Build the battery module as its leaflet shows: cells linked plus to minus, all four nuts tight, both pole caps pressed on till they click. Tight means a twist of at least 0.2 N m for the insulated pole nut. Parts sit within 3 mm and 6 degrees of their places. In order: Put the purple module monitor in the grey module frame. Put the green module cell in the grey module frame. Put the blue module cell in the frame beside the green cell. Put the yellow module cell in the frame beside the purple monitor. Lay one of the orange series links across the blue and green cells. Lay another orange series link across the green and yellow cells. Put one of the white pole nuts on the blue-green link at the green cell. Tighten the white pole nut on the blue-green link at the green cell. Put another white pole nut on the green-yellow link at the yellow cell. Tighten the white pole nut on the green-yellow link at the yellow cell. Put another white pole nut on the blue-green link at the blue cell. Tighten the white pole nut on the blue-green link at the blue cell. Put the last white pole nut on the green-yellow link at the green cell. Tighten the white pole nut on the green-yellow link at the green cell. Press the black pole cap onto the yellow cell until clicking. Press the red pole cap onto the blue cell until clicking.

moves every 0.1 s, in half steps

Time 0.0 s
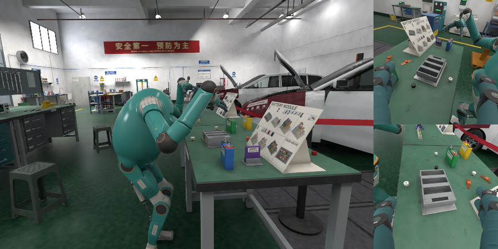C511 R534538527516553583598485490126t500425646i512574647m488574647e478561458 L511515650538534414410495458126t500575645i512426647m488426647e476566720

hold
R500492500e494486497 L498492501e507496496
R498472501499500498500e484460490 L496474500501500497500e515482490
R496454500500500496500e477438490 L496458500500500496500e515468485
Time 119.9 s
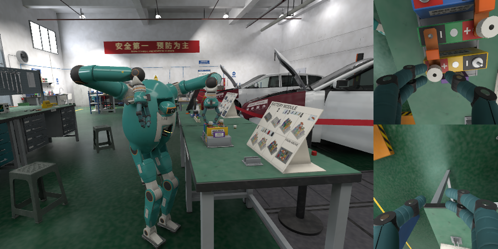C511 R450545479513595471511527595032t500475646i512524647m488524647e369486509 L538558564500600500600500501028t500524646i512478647m488478647e550492637

L498502505502384499500t500494500i500506500
L497500506503392501500t500494500m500507500
L499500503503432501500t500494499i500506499m500502499
L500500500500474500500t500494497m500507497
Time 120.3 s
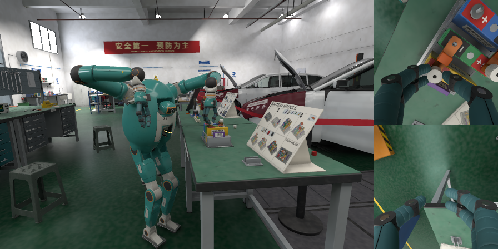C511 R450545479513595471511527595032t500475646i512524647m488524647e369486509 L538558564500600500580500560019t500519646i512484647m488481648e550489637

Lt500485494i500510496m500515494
Lt500483493i500511496m500517494
L500500500500510500500m500516494
L502498499500550500500i500511496m500516494
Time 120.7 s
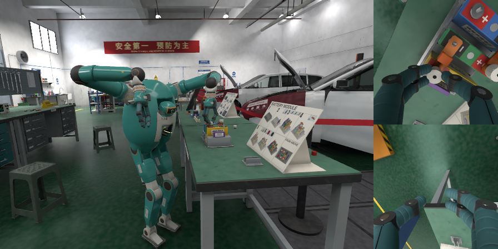C511 R450545479513595471511527595032t500475646i512524647m488524647e369486509 L538559564500600500584500554016t500517645i512485646m488483647e550490637

L502498499498592501500t500484493i500510496
L504498498498610501500e503508501
L503498496497614499500
L503498496497616499500t500481492i500513495m500518493
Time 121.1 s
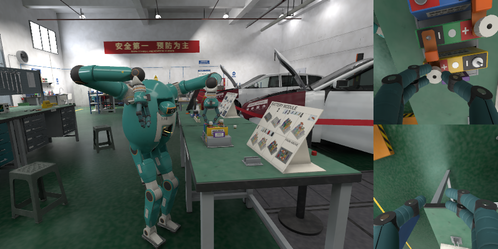C511 R450545479513595471511527595032t500475646i512524647m488524647e369486509 L538559564500600500597500475016t500517645i512485646m488483647e550492637

L501498497497616499500t500479490i500514494m500520492
L500498496497614499500t500478489i500515493m500521491
L500498496498616501500t500478490i500515494
L498498496498616501500
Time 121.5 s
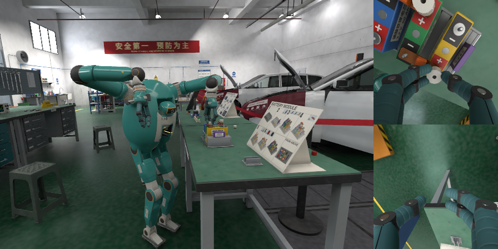C511 R450545479513595471511527595032t500475646i512524647m488524647e369486509 L539559563499600500542500409015t500517645i512486646m488483647e551496637

L498498496497614499500
L496498497497614499500e499504498
L496498497497616499500
L496498497498616501500
